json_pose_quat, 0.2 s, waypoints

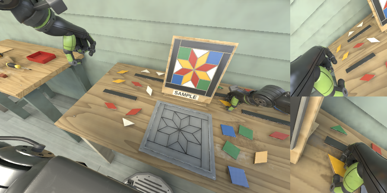R 605 -273 -4, 1 12 -99, 100 -6 0, 21, tips 16 21 106, 17 70 108, 7 43 74, -10 40 66, -22 39 60. L 363 338 282, 0 0 -100, -100 0 0, 26, tips 16 -18 106, 16 -75 107, 6 -44 75, -10 -40 66, -21 -39 60. Base. Camera 97 27 475, 64 23 -73, 33 -94 0
{"right": {"position": [0.605, -0.273, -0.004], "rotation": [0.042, -0.728, -0.683, -0.045], "gripper": 0.021, "thumb": [0.016, 0.021, 0.106], "index": [0.017, 0.070, 0.108], "middle": [0.007, 0.043, 0.074], "ring": [-0.010, 0.040, 0.066], "little": [-0.022, 0.039, 0.060]}, "left": {"position": [0.363, 0.338, 0.282], "rotation": [0.001, 0.707, -0.707, 0.000], "gripper": 0.026, "thumb": [0.016, -0.018, 0.106], "index": [0.016, -0.075, 0.107], "middle": [0.006, -0.044, 0.075], "ring": [-0.010, -0.040, 0.066], "little": [-0.021, -0.039, 0.060]}, "base": [0.000, 0.000, 0.000]}

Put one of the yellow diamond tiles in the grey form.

{"right": {"gripper": 0.016, "thumb": [0.016, 0.025, 0.105], "index": [0.017, 0.066, 0.106], "middle": [0.007, 0.043, 0.071], "ring": [-0.010, 0.040, 0.063], "little": [-0.021, 0.039, 0.057]}, "left": {"rotation": [0.000, 0.707, -0.707, 0.000], "index": [0.016, -0.074, 0.107], "middle": [0.006, -0.044, 0.074], "ring": [-0.010, -0.040, 0.067], "little": [-0.022, -0.039, 0.060]}}
